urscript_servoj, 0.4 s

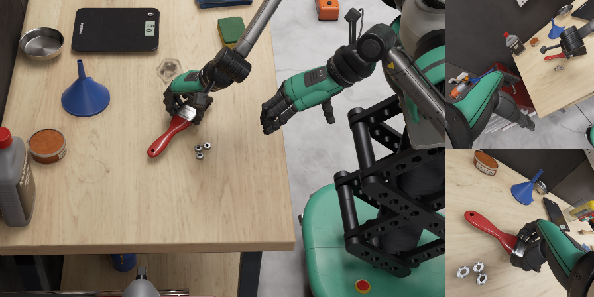R joints 131 -17 -140 67 -73 63 -76, 594 68 28, 1 0 -100, 86 -52 1, 45, tips 15 17 124, 21 77 125, 4 77 125, -12 76 121, -28 73 109. L joints 30 101 23 123 102 -90 36, 384 321 284, 0 0 -100, -100 0 0, 96, tips 15 12 123, 21 -106 124, 4 -106 125, -13 -107 122, -28 -104 102. Torso joints 219. Camera 582 1242 1271, -4 -65 -76, -100 4 3
servoj([2.2826, -0.3011, -2.4387, 1.1694, -1.2657, 1.0959, -1.3211]) # right
rq_move(136) # right
set_thumb([0.015, 0.017, 0.124]) # right
set_index([0.021, 0.077, 0.125]) # right
set_middle([0.004, 0.077, 0.125]) # right
set_ring([-0.012, 0.076, 0.121]) # right
set_little([-0.028, 0.073, 0.109]) # right
servoj([0.5152, 1.7542, 0.3998, 2.1414, 1.7773, -1.5678, 0.6331]) # left
rq_move(0) # left
set_thumb([0.015, 0.012, 0.123]) # left
set_index([0.021, -0.106, 0.124]) # left
set_middle([0.004, -0.106, 0.125]) # left
set_ring([-0.013, -0.107, 0.122]) # left
set_little([-0.028, -0.104, 0.102]) # left
set_torso([0.219])

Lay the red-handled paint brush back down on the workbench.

servoj([2.2451, -0.2821, -2.4109, 1.1702, -1.3264, 1.1099, -1.2995]) # right
rq_move(175) # right
set_thumb([0.016, 0.049, 0.115]) # right
set_index([0.020, 0.059, 0.122]) # right
set_middle([0.004, 0.066, 0.121]) # right
set_ring([-0.012, 0.072, 0.121]) # right
